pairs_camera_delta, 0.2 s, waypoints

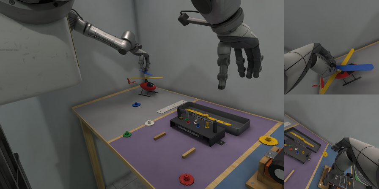R 242 -43 478, 12 93 34, 83 -28 49, 104, tips 9 -10 133, 25 112 135, 7 113 135, -11 113 131. L 18 -166 1187, 10 94 34, -65 32 -69, 11, tips 16 -36 134, 25 -62 135, 7 -63 135, -11 -46 60. Base. Camera 424, -12 -93 -34

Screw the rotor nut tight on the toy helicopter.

R: position x=+1 y=+0 z=+0 | L: position x=+0 y=+1 z=+0 rotation rx=+1.9 ry=+16.1 rz=+5.2 grip=-11 thumb thumb_x=+0 thumb_y=-5 thumb_z=-2 index index_x=+0 index_y=+2 index_z=-1 middle middle_x=+0 middle_y=+2 middle_z=-1 ring ring_x=+0 ring_y=+1 ring_z=+1 | base forward=+0 left=+0 turn_left=+0.0
